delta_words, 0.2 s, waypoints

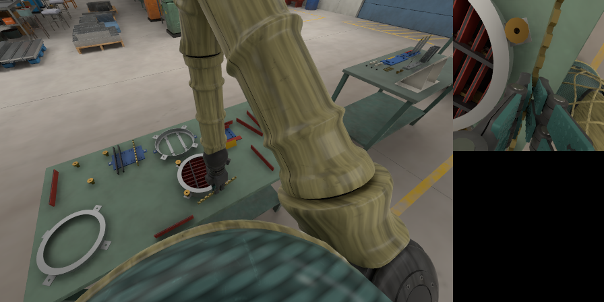R -38 684 370, 0 100 0, 61 0 -79, 6. Base. Camera 776, 0 76 65, 100 0 0

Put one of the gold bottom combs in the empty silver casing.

R left 51 up 13 away 77 ccw 16 close 5 B500500500
